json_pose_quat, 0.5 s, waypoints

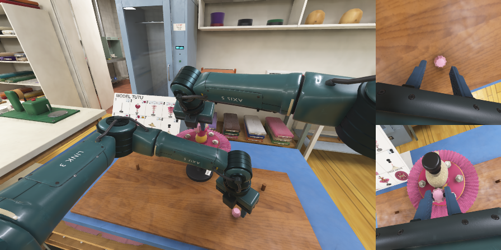R 553 130 274, 57 0 -82, 0 -100 0, 26. L 441 -30 62, 18 -11 -98, -49 -87 1, 48. Base. Camera 116 27 526, 83 27 -48, 30 -95 0
{"right": {"position": [0.553, 0.130, 0.274], "rotation": [0.001, -0.954, 0.000, -0.299], "gripper": 0.026}, "left": {"position": [0.441, -0.030, 0.062], "rotation": [0.032, 0.962, -0.250, 0.100], "gripper": 0.048}, "base": [0.000, 0.000, 0.000]}

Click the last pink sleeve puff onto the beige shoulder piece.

{"right": {"position": [0.550, 0.130, 0.281], "rotation": [-0.002, -0.955, -0.001, -0.298], "gripper": 0.041}, "left": {"position": [0.447, -0.037, 0.029], "gripper": 0.008}}
